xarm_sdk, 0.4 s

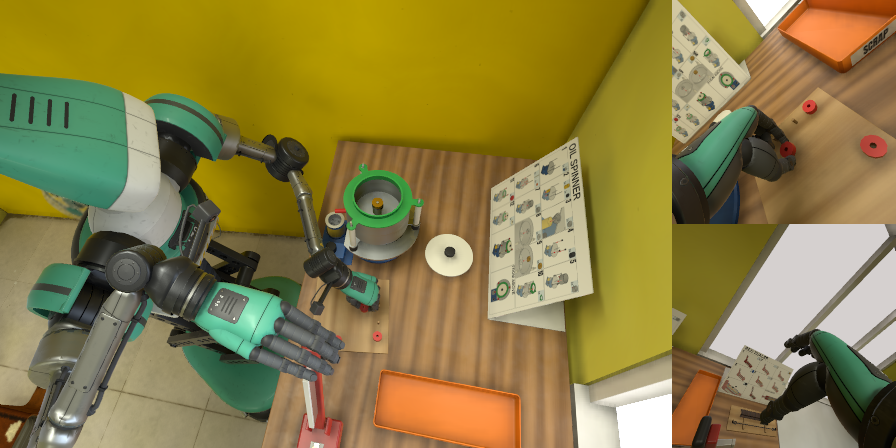R 452 -219 571, 49 -9 -87, 85 -15 50, 96, tips 15 -12 123, 21 106 124, 4 106 125, -13 107 122, -28 104 102. L 481 18 31, 0 0 -100, -100 6 0, 8, tips 15 -30 124, 15 -63 125, 6 -44 70, -10 -40 62, -21 -39 56. Base. Camera 574 -343 1129, -18 47 -86, 97 22 -8
right.set_servo_cartesian([452.2, -218.8, 571.0, 150.0, 0.2, 80.0])
right.set_gripper_position(850)
right.move_thumb(15.0, -12.0, 123.1)
right.move_index(21.1, 105.7, 124.2)
right.move_middle(4.0, 106.3, 125.3)
right.move_ring(-12.5, 106.7, 121.6)
right.move_little(-28.2, 104.4, 102.2)
left.set_servo_cartesian([480.6, 17.7, 30.6, -179.8, -0.2, -93.2])
left.set_gripper_position(73)
left.move_thumb(14.6, -30.3, 124.1)
left.move_index(15.2, -63.3, 125.2)
left.move_middle(6.4, -43.6, 70.1)
left.move_ring(-9.7, -40.3, 62.1)
left.move_little(-20.8, -39.3, 56.5)
base.move(0.0, 0.0, 0.0)

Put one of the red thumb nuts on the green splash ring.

right.set_servo_cartesian([452.1, -218.7, 571.0, 150.0, 0.2, 80.0])
left.set_servo_cartesian([480.6, 17.5, 43.7, -179.8, -0.2, -93.3])
left.set_gripper_position(0)
left.move_thumb(16.3, -45.0, 119.6)
left.move_index(17.2, -49.3, 120.8)
left.move_middle(6.5, -43.7, 65.6)
left.move_ring(-9.7, -41.3, 57.7)
left.move_little(-20.8, -40.0, 53.0)
base.move(-0.2, -0.2, 0.0)
